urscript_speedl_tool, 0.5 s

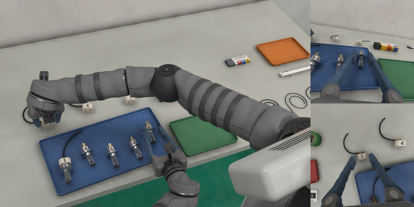R -269 1005 824, -16 90 40, 93 0 37, 46. L 82 1000 785, -32 15 93, 95 1 33, 31. Camera 1056, 6 74 67, 100 -8 0

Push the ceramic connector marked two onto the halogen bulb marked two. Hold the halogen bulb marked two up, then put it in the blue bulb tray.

speedl(in_tool([0.000, 0.000, 0.042, 0.00, 0.01, 0.00]), a=5) # right
rq_move(243) # right
speedl(in_tool([-0.036, -0.001, 0.028, -0.04, -0.01, 0.00]), a=5) # left
rq_move(255) # left
